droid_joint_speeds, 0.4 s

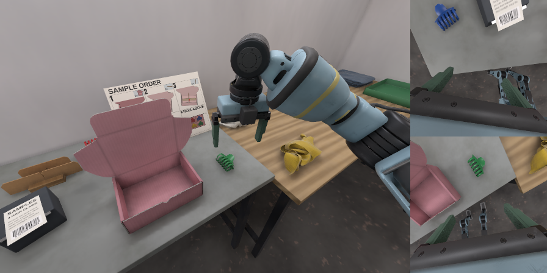R joints 109 31 -63 96 87 -115 63, 510 -164 1067, 0 0 -100, 0 -100 0, 110. L joints 116 100 -78 131 98 -100 31, 301 454 1018, 1 0 -100, 0 -100 0, 110. Torso joints 429. Base. Head -11 38. Camera 187 -15 1351, 77 -14 -62, -18 -98 0

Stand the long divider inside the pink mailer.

[0.00, -0.01, 0.00, 0.00, 0.00, 0.00, 0.01, 0.00, 0.00, 0.01, 0.00, -0.01, 0.00, 0.00, -0.01, 0.00, 0.000, 0.198, -0.159, 0.110, 0.00, 0.00]
